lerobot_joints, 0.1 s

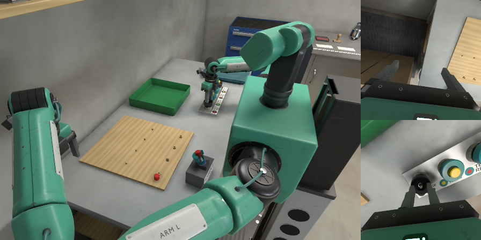R joints 100 102 -104 130 -94 89 -134, 345 -489 83, -1 0 -100, -31 -95 0, 30. L joints 104 57 -83 99 -80 106 -136, 571 339 278, 1 0 -100, 0 -100 0, 110. Torso joints 542. Camera 118 619 767, 27 -75 -60, -94 -35 2
{"right_j1.pos": 100.2, "right_j2.pos": 101.7, "right_j3.pos": -104.0, "right_j4.pos": 129.6, "right_j5.pos": -93.9, "right_j6.pos": 88.7, "right_j7.pos": -133.7, "right_grip.pos": 27, "left_j1.pos": 103.7, "left_j2.pos": 56.7, "left_j3.pos": -83.5, "left_j4.pos": 99.2, "left_j5.pos": -79.9, "left_j6.pos": 105.9, "left_j7.pos": -135.7, "left_grip.pos": 100, "t1.pos": 541.7}

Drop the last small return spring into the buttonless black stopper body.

{"right_j1.pos": 100.2, "right_j2.pos": 101.7, "right_j3.pos": -104.0, "right_j4.pos": 129.6, "right_j5.pos": -93.9, "right_j6.pos": 88.7, "right_j7.pos": -133.7, "right_grip.pos": 34, "left_j1.pos": 103.7, "left_j2.pos": 56.7, "left_j3.pos": -83.5, "left_j4.pos": 99.2, "left_j5.pos": -79.9, "left_j6.pos": 105.9, "left_j7.pos": -135.7, "left_grip.pos": 100, "t1.pos": 541.7}
